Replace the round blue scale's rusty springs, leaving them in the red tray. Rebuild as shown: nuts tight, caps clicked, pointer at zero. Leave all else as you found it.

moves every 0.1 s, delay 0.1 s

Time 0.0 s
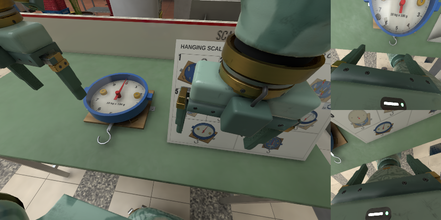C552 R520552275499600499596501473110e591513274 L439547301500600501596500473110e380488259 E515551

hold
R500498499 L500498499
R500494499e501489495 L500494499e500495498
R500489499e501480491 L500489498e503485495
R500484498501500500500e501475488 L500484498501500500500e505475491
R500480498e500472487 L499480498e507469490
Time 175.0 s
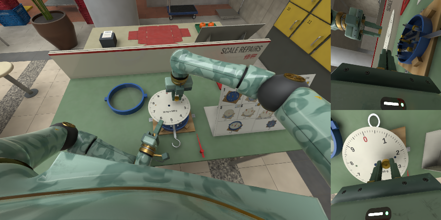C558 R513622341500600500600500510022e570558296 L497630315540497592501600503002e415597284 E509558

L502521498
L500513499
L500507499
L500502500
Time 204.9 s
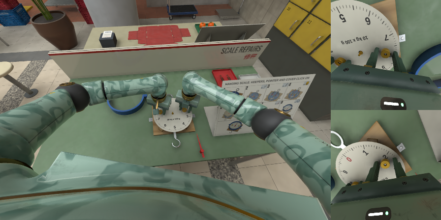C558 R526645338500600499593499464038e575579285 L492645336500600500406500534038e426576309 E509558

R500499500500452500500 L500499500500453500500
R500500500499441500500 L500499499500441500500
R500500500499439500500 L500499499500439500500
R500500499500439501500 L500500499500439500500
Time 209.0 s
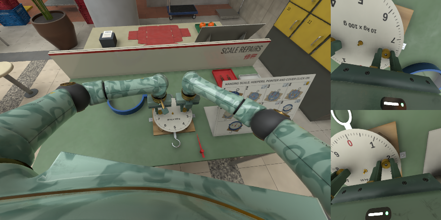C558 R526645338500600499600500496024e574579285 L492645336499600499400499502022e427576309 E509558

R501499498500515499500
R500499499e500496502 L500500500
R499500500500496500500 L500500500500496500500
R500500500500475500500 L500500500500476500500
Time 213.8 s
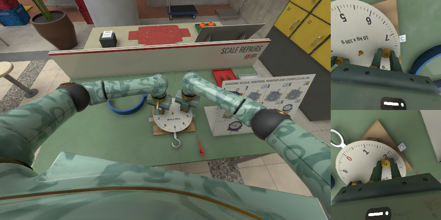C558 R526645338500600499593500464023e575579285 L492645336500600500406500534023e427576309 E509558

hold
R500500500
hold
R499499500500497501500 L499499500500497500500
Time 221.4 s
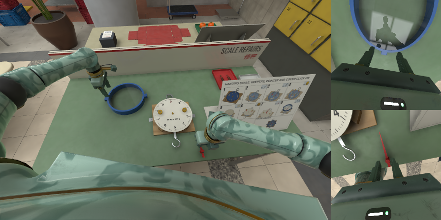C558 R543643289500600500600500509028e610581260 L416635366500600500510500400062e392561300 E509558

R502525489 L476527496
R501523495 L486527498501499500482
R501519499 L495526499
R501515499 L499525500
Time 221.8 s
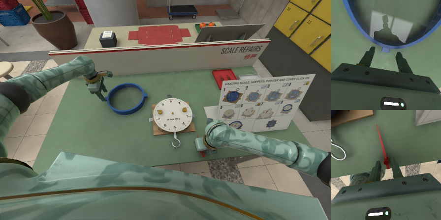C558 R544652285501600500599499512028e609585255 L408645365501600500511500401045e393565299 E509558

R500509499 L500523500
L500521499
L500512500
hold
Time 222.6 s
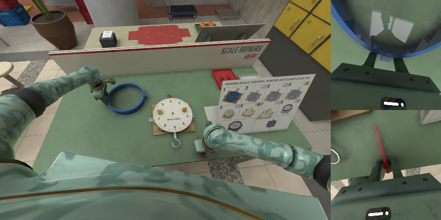C558 R544657285501600500599499512023e608587254 L407656365500600500511500401044e398571300 E509558

L500499500500500500476
hold
hold
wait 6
R500486499 L501491500
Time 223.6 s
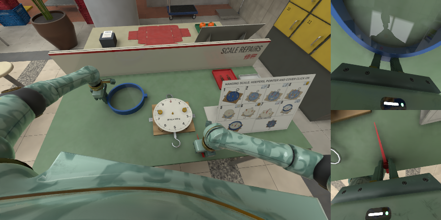C558 R544657285501600500599499512015e608587254 L407656365500600500511500401024e398571300 E509558

R500470499 L500481500
R500456499 L501467500
R498453502 L500457499
R487467517 L500451500e481475496
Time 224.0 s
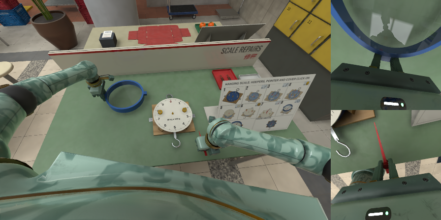C558 R544643285500600501599500512015e611583256 L407647365499600500511500401024e395567299 E509558

R476486533499501500500 L500454500
R469496542 L500471500
R467499544501501500500e462506530 L500489500
R468499544501501500500
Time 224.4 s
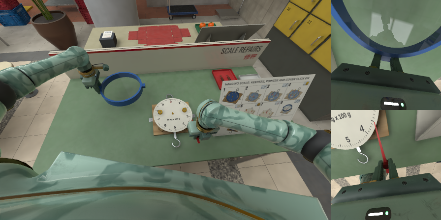C558 R534637299501600499599499511015e603580269 L407633365499600500511500401024e388559297 E509558

R468499544 L501498500500500499500
R467499545501501501500
R467499545502502501500 L501498499500500498500
R469499543
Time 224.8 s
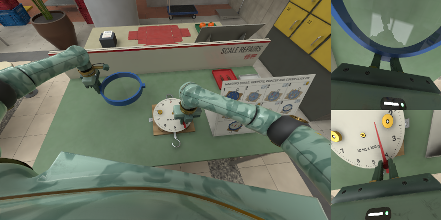C558 R520637318501600499600500510015e585580280 L407632365499600500511500401024e389559298 E509558

R471499539501501500500
R479499528
R489499516
hold
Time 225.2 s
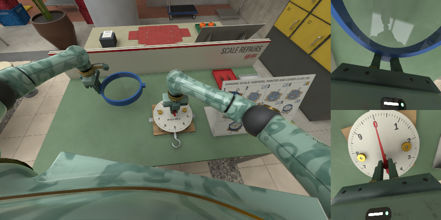C558 R510637332501600499600499508015e568577287 L407632365500600500511500401024e389559297 E509558

R500499501
hold
hold
hold
L500498500501500498500
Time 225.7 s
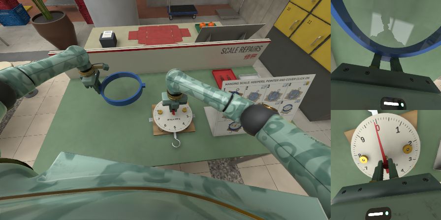C558 R510637333501600500600499508015e566577288 L407632365500600500511500401024e388559297 E509558

hold
R500499500 L500499499
hold
hold
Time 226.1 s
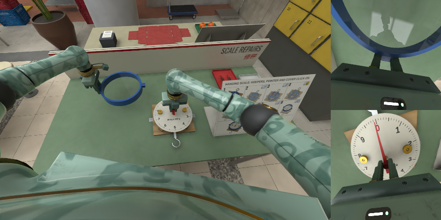C558 R510637333501600500600499508015e566577288 L407633365500600500511500401024e388559297 E509558

R499501501
R499503502499500500500
R499504501
R500505500
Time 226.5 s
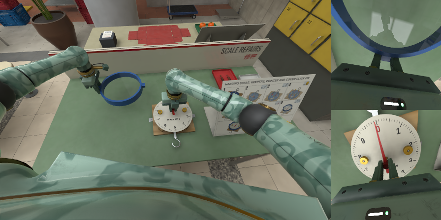C558 R509638334501600499600499508015e565577288 L407633365500600500511500401024e388559297 E509558

R500507500
R500508500
R500509499
R500510499
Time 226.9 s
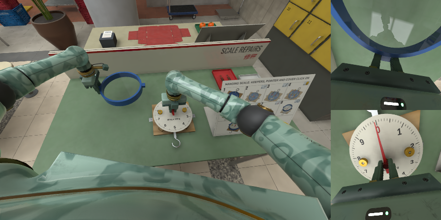C558 R509641334501600499600499508015e564578288 L407632365500600500511500401024e388559298 E509558

R500511499 L501499500
hold
hold
hold
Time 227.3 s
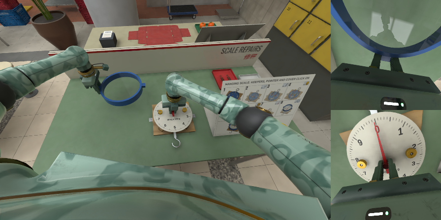C558 R509643334501600499600499508015e563579287 L407632365500600500511500401024e388559297 E509558

R500500499500500500510
R500500499500500500509
R500498500
R501486500
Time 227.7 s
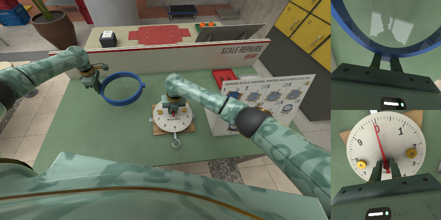C558 R509643334501600499600499508024e563579287 L407633365500600500511500401024e388559297 E509558

R501476500
R501481500
R500493499
hold
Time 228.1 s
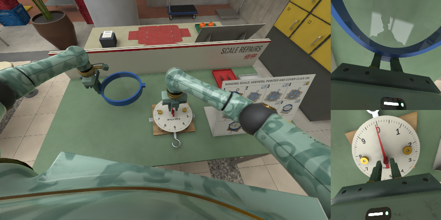C558 R509637334501600499600499508024e565577288 L407632365500600500511500401024e388559297 E509558

hold
R500500499500500500476
hold
hold
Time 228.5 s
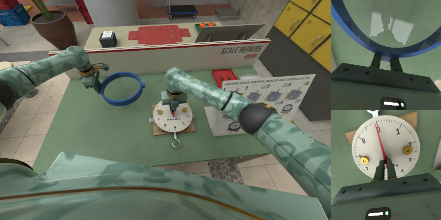C558 R509637334501600499600499508000e565576288 L407633365500600500511500401024e388559297 E509558

hold
R500502499
R500506499
R500510500
R500511500
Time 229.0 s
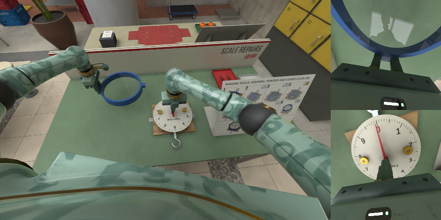C558 R509638334501600499600499508000e565577288 L407633365500600500511500401024e388559297 E509558

R501512499
R501512499
R501507499
R501498499
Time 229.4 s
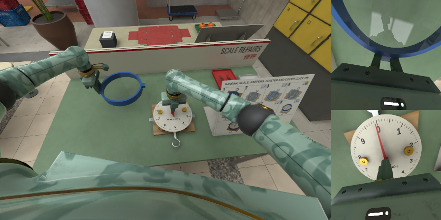C558 R509639335501600499600499509000e564577289 L407632365500600501511501401024e388559298 E509558

R502485499
R503470498
R510464496
R521468494
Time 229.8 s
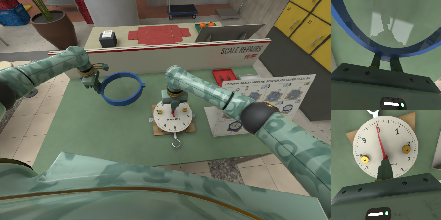C558 R510633333501600499600499508000e567575289 L407632365500600500511500401024e388559297 E509558

R530471492500500501500
R535472491501500501500
R529479492
R515489496
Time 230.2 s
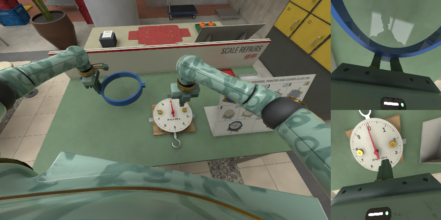C558 R521620331500600501600500508000e581570289 L407633365500600500511500401024e388559297 E509558

hold
hold
hold
hold
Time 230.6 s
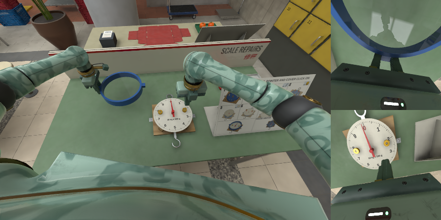C558 R524618330500600501600500508000e584568288 L407633365500600500511500401024e388559297 E509558

L504498498
L520498491
L538497482
L547496477
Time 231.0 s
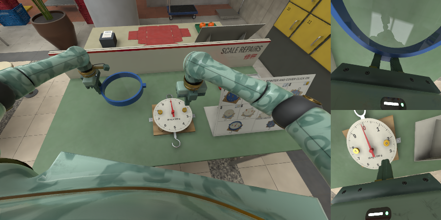C558 R524618330500600500600500508000e584568288 L410633364500600501512501401024e388559297 E509558

L548496477499501498500
L549497478
L549497478
L548497477500501498500
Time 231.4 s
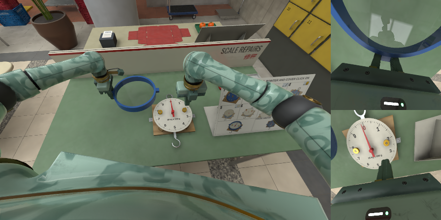C558 R524618330500600500600500508000e584568289 L430632354499600500511500401024e389560297 E509558

L548497477
L548497478
L548497478e519503514
L547497478
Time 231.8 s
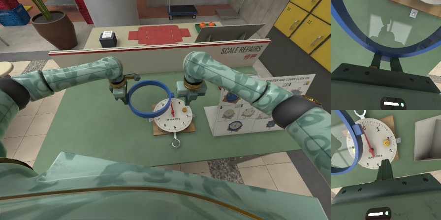C558 R524617330500600500600500508000e584568289 L450631345499600500511500401024e394562301 E509558

L548496477
R500499499 L545496478
L542497480500502497500
L529498486
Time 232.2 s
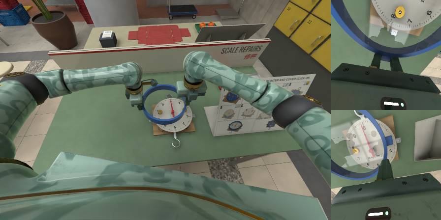C558 R524617330500600500600500508000e584568289 L469630336499600500511500401024e404564307 E509558

L516498492
L506498497
hold
L501499499500499499500
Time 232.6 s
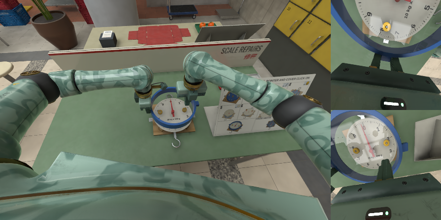C558 R524617330500600500600500508000e584568289 L478630332500600500509500400024e410565309 E509558

hold
hold
L500498500
hold
hold
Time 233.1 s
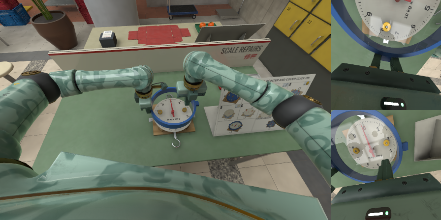C558 R524617330500600500600500508000e584568289 L478630332500600500510500400024e410565309 E509558

hold
L504506500500500503500
L507512500499500508500
L507513499499501506500
L504509500
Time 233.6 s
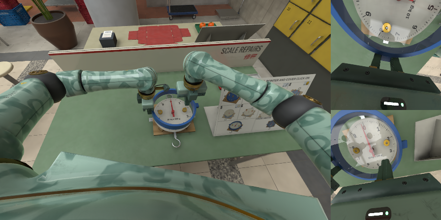C558 R524617330500600500600500508000e584568289 L479633332493600499510500401024e415566311 E509558

L500508499
L499508499
L499506499
L498504499
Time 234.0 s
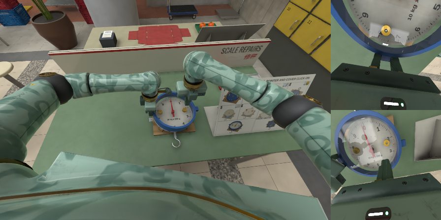C558 R524617330500600500600500508000e584568289 L480638332491600499509500400024e417568311 E509558

L497503499501500497500
L497504499501500496500
L498505499500500496500
L498507499500500495500
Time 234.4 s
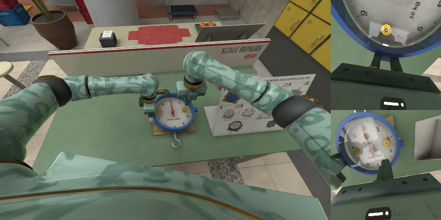C558 R524617330500600500600500508000e584568289 L479640332494600500509500400024e415570309 E509558

L498507500501500495500
L499507500501500496500
L499505500501500497500
L500504499500499497500
